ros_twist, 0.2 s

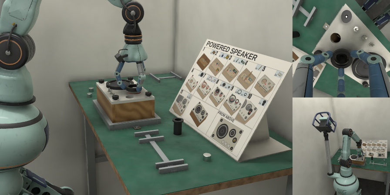R 345 -101 120, 0 -1 -100, -17 99 -1, 52, tips 0 -33 146, 30 17 146, -30 17 146. Base. Camera -30 -1246 481, 33 89 -32, 94 -34 0

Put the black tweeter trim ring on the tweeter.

twist: {linear: {x: 0.000, y: 0.000, z: -0.025}, angular: {x: 0.00, y: 0.00, z: 0.00}}
gripper: {position: 0.037}
thumb: {thumb_x: 0.000, thumb_y: 0.003, thumb_z: -0.005}
index: {index_x: 0.005, index_y: -0.001, index_z: 0.001}
middle: {middle_x: 0.000, middle_y: 0.000, middle_z: 0.000}
cmd_vel: {linear: {x: 0.000, y: 0.000}, angular: {z: 0.00}}
